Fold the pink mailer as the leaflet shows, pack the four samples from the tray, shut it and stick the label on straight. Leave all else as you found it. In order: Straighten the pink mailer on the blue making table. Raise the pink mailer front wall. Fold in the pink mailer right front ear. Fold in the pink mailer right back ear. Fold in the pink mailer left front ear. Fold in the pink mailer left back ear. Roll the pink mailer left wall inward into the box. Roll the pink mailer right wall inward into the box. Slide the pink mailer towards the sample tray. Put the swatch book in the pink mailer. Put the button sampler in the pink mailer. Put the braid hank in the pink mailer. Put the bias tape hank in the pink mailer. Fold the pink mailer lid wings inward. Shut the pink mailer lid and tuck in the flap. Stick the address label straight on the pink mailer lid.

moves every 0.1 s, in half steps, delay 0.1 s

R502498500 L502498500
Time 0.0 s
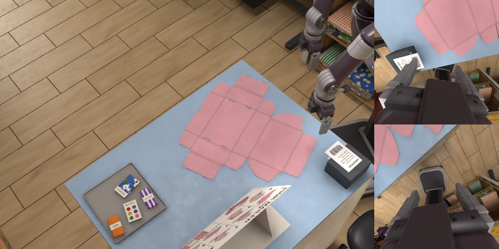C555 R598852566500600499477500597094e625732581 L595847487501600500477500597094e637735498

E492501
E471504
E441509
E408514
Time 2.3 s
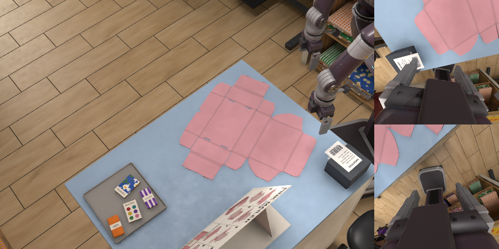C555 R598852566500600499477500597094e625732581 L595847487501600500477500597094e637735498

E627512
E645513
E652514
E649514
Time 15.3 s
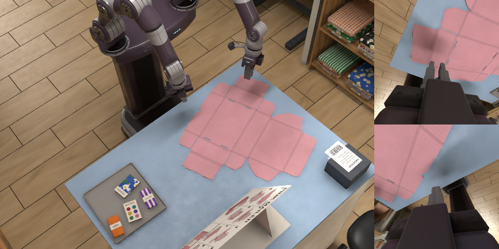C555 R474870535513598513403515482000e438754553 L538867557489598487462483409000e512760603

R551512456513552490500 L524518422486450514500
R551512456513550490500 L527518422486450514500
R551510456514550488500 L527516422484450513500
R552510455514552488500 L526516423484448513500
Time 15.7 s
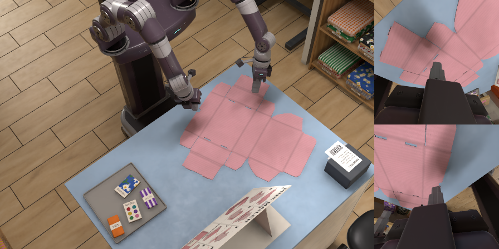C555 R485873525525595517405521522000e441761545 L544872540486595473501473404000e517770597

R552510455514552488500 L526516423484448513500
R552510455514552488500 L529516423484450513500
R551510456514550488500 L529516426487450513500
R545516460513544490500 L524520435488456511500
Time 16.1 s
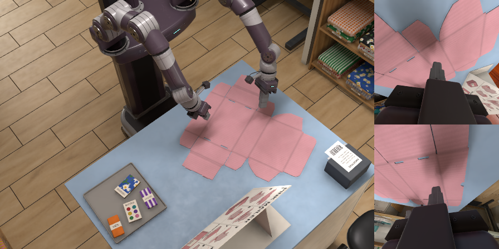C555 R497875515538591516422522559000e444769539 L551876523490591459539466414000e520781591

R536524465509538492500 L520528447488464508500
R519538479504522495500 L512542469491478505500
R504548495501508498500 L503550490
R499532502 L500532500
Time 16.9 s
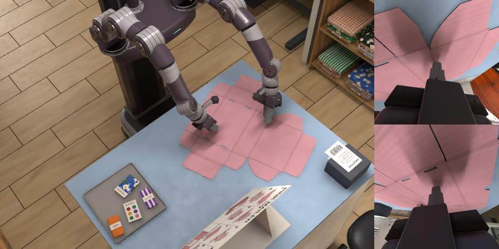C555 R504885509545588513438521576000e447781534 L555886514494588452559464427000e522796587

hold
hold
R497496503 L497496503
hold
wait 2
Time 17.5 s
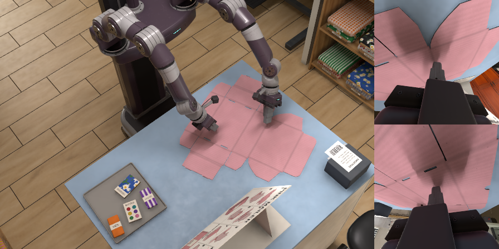C555 R504885510545588513438521576000e447781534 L555886514495588452559464427000e522796587

R499500502
R498504499 L498502499500498500500
R500506497501500498500 L498506499
R500508497 L498508499
R500508500 L498508499
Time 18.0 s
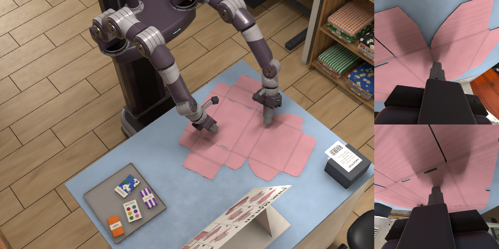C555 R504886509546588513438521576000e447782534 L555887513495588452559464428000e522797586

R500508500 L499510502
R499510502 L499510502
R499510502 L499508502
R499498502 L499496502
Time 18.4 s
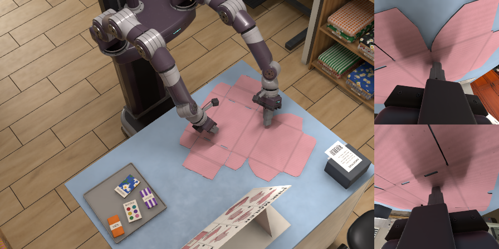C555 R504888509546588513438521576000e448784533 L555890513495588452559464428000e522799586

L499494502
R499498502
hold
hold
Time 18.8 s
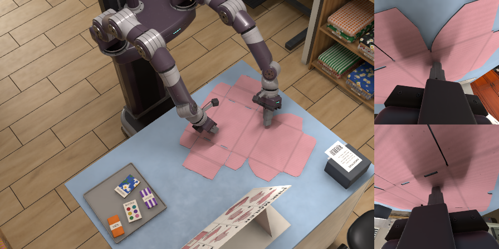C555 R504888509546588513438521576000e448784533 L555890513495588452559464428000e522799586

hold
R499502502 L499502502
R499506502 L499506502
R499506502 L499506502
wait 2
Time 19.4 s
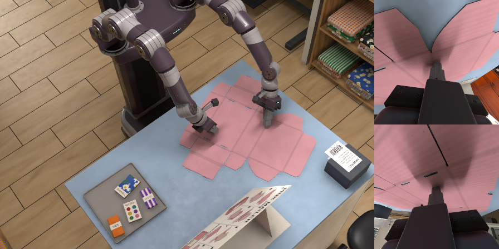C555 R504888509546588513438521576000e448784533 L555890513495588452559464428000e522800586

R499508502 L499508502503500500500
R499510502 L500512500
hold
L499512502
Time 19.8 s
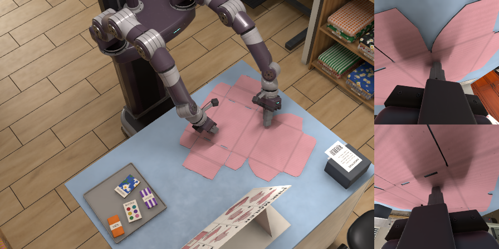C555 R504888509546588513438521576000e448785533 L555891513495588453559464428000e522801586

hold
hold
R499506502 L499510502
R497504503 L497508500
R490504512 L492508504
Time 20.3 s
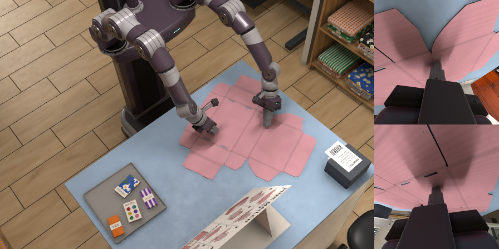C555 R504888509546588513438521576000e448785533 L555891513495588453559464428000e522801586

R480504525 L482508506
R469506542 L471508510
R463506550 L462508516
R462506554 L458510517
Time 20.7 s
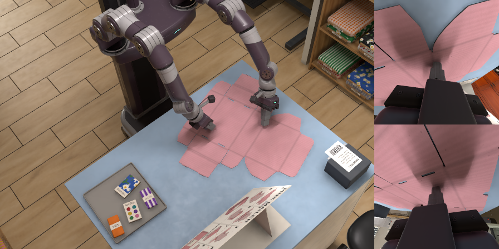C555 R500888514547588512439522576000e447781534 L552890514496588452559463428000e521798586

R461506558 L456510516
R458506561 L453510516
R457506563 L449510518
R458506561 L448510520
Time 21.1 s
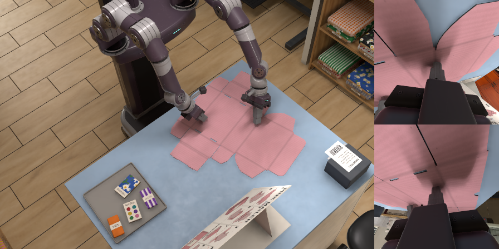C555 R492888525547588512439522576000e444777539 L544890517496588452559463428000e517792586

R458506561 L448512520
R462506557 L451510517
R466506552 L452510518
R475506544 L461510517
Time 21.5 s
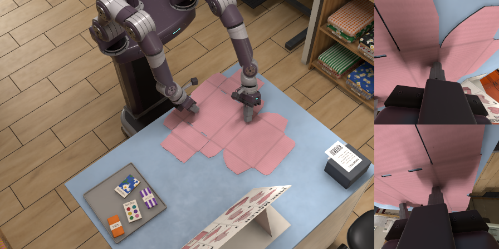C555 R484888536547588512439522576000e440774545 L534890520496588452559463428000e513788586

R480504535 L467510515
R487504523 L477510510
hold
hold
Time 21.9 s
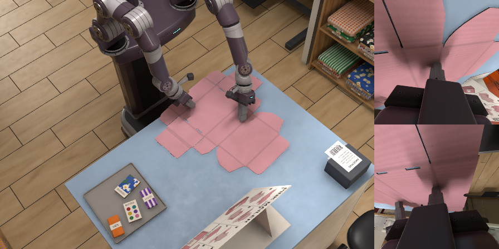C555 R480889541546588512439522576000e437773549 L530891521496588452559463428000e510786586

hold
L495508503500500503500
R499504504
R500504510
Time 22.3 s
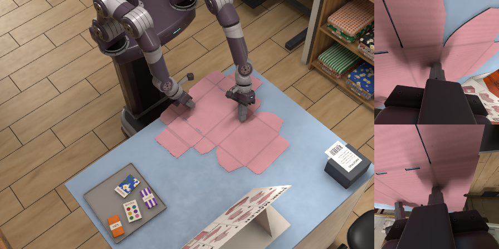C555 R480889541546588512439521576000e438773549 L530891521496588452559464428000e510786586

R503504515 L494508501
R507504521
R510504523 L496508499
R511506522 L495508496
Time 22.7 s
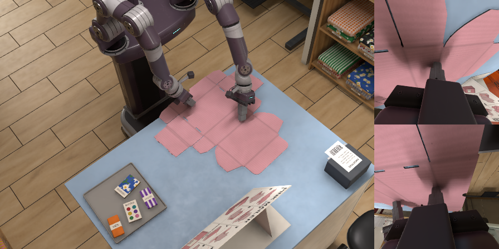C555 R481889544546588512439522576000e438773551 L530891521496588453559464428000e510786586

R509504518
R506504512
hold
hold
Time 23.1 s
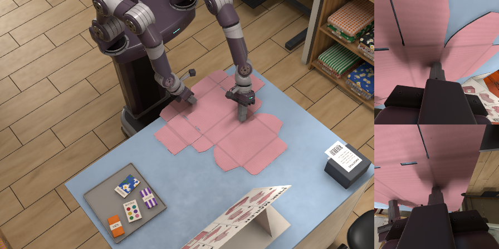C555 R482889547546588512439521576000e439773553 L529891521496588453559464428000e510786586

hold
R500480503 L496488499
R499458504500498497540 L497472500502500504500
R485454509492496488540 L499474507508500512500
R468464518483496479540 L501492518519500521500
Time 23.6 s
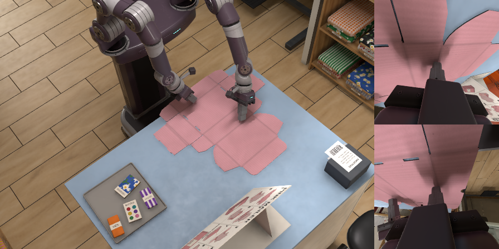C555 R482885547546588513438522576010e438769554 L529888521494588453560466428000e510784586

R461470520480496474540e434494544 L501502524526498526500
R461472520479494472530e444494535 L505504522524498524500
R461474520477494474500e453494526 L504510514516498515500
R465480518480496477500e465500515 L502514504
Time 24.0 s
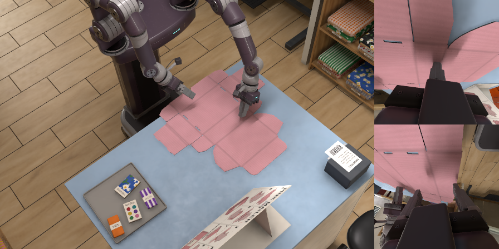C555 R474877551561579502442543569080e424766563 L530888525479592468564488424000e515786585

R476512514488498486500e496522489 L499512502e503510497
R490546510e527544463 L499512502
R499558504e539554455 L500514500e501506498
R503556500e535554456 L500514500
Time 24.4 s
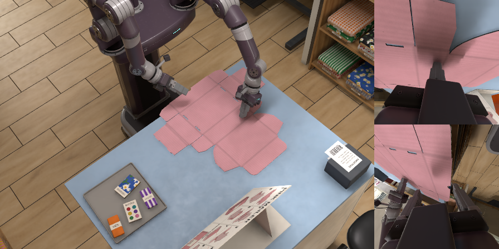C555 R469880553570571496446556563080e422771562 L530891525477593470565492425000e516789584

R505542494e526544467 L500514500e503512497
R510528488500500500500
R517516483
R517508483
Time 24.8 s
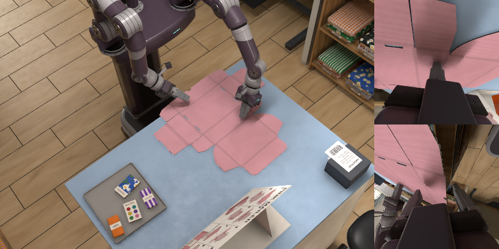C555 R470890551570571496446556562080e428780555 L530891525477593470565492425000e516789584

R510500488
R505498494
hold
hold
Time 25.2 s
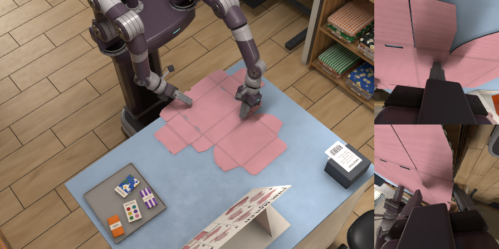C555 R472890549570571496446556563080e429781554 L530891525477593470565492425000e516790584

hold
hold
hold
R503502500
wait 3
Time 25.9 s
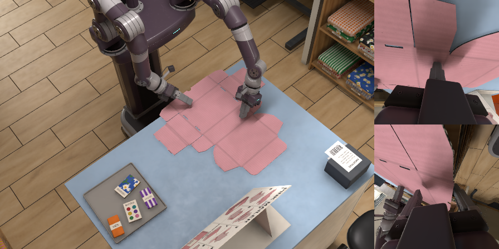C555 R473891549570571496446556563080e429781554 L530891525477593470565492425000e516790584

R501484498
R503470497
R506462492
R512456489
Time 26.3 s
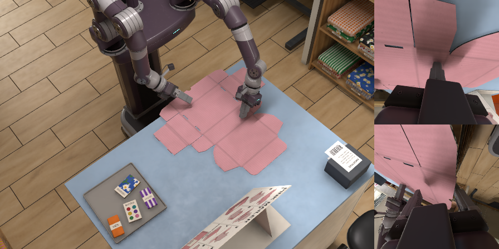C555 R472887548570572496446556563080e428778554 L530891525477593470565492425000e516790584

R517436483 L499514502
R522418476500500500500
R528410469
R534410464
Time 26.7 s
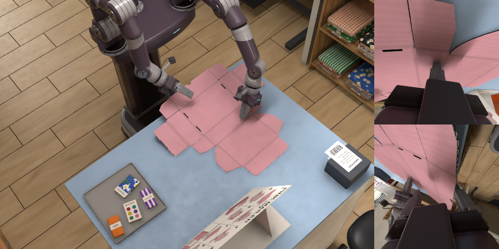C555 R475872545569572497445555563080e425765558 L531891525478593470565491425000e516789584

R541416456
R546422450
R554428443
R557434438498502496500
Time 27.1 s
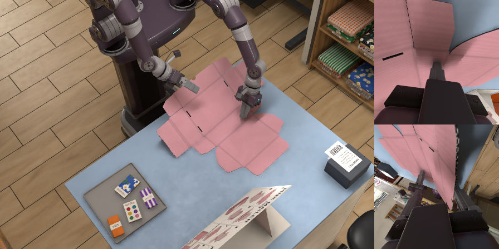C555 R482853537568573497444554563080e421752562 L531891525478593469565490425000e516789584

R561444434
R565452429
R566458427
R557464433497502497500
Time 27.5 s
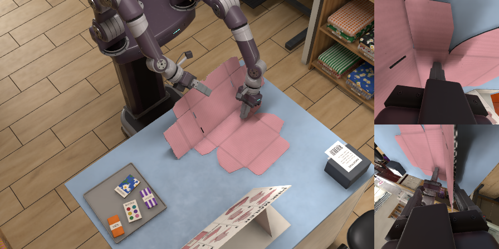C555 R495842523569573497445554563080e425747558 L531891525478593469565491425000e516789584

R535478456
R508492491
R474508533
R449524564
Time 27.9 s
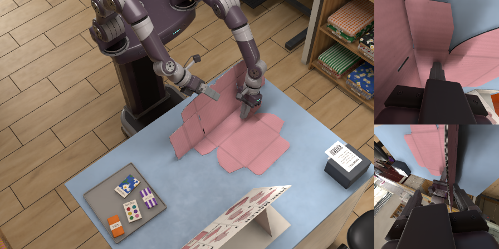C555 R500839517569572496446555563080e428748555 L531891525478593470565491425000e516789584

R439540576
R441552573 L493512505
R445562569 L492504507
R449570564e497530503 L491494508
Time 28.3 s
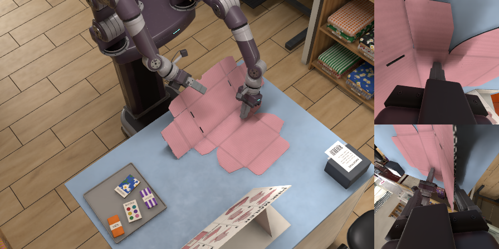C555 R487848532570572495446556563080e422749561 L531891525478593470565491425000e516789584

R452578559502498501500 L492482507
R457584553502498501514 L496472505
R466584545505500504500 L500458513
R473582540509500508500 L505448522
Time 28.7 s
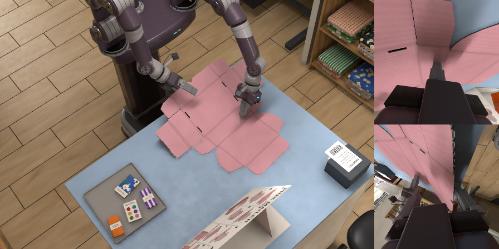C555 R478866543569572496446556563094e423757561 L530887526477593470565492425000e515786585

R480574538512500510500 L510448526498502499500
R486568533514500511500 L517454527494504495500
R497560523 L531468525486510489500
R506554515 L544484522480514484500
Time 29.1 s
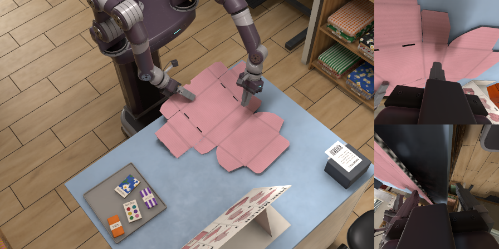C555 R474883550564577503442546567094e429769556 L533876531479592467563487424000e515776590

R505546509 L550490524477516481500
R502538504 L550490524475516480500
R499528502 L550490524476514478500
R497520500 L550490524476514478500
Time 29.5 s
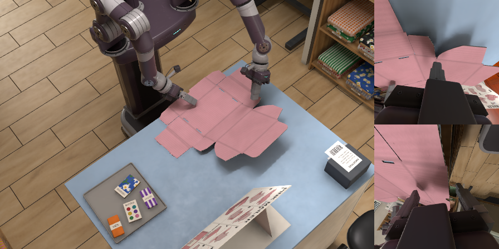C555 R476893551564577503442545567094e433779554 L544874536488587453551464421000e519772597

R497516500 L547490525478516480500
R499516502 L546490522478516480500
R499516502 L550496512476516478500
L552502496475516477500
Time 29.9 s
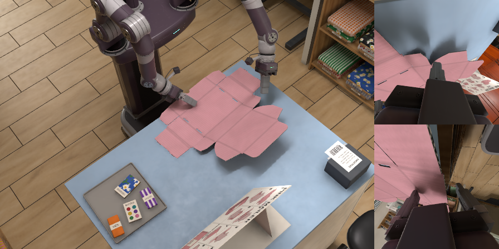C555 R476895551566575502443548566094e434783553 L554872541494579439535444425000e523773604

L548514472476514478500
L546524452476514478500
L548526444476514478500
L548526444475514480500
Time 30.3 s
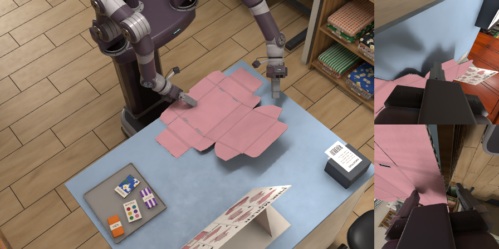C555 R476895551566575501443549566094e434783553 L565876534498567426516427433000e529784605

L543528447477514481500
L533532452478512482500
L512542466486508489500
L493550479494504495500
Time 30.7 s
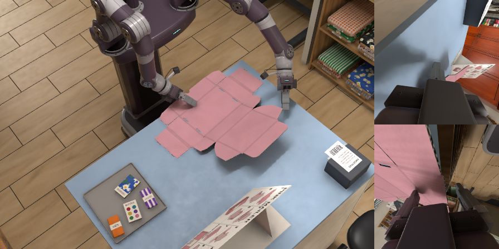C555 R476895551566575501443549566094e434783553 L574883524498555417500417445000e534803603

L489534488
hold
hold
hold
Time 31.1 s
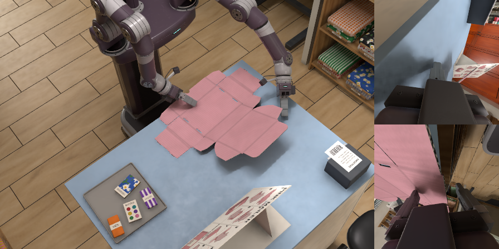C555 R476895551566575501443549566094e434783553 L573889522498554416499416446000e534811602

hold
hold
hold
L500500497
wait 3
L485500490497500500500
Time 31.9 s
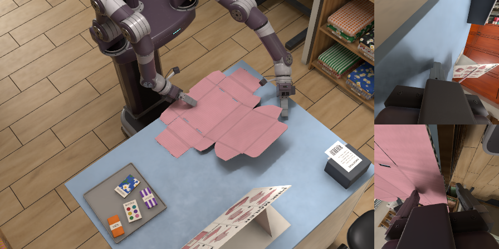C555 R476895551566575501443549566094e434783553 L573889522498554416499416446000e534811601

L471502479496500499500
L466502475496502499500
L469500475496506499500
L472500475497506500500
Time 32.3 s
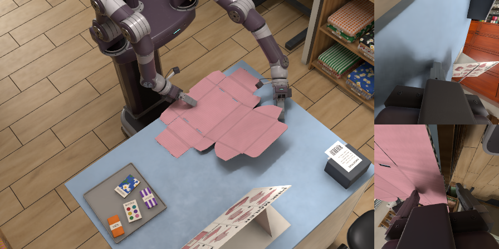C555 R476895551566575501443549566094e434783553 L568889518497552415498414448000e532811599

L472496477497508500500
L468470495497512500500e490480502
L464442512497514500500
R496514505 L459434526500514500500
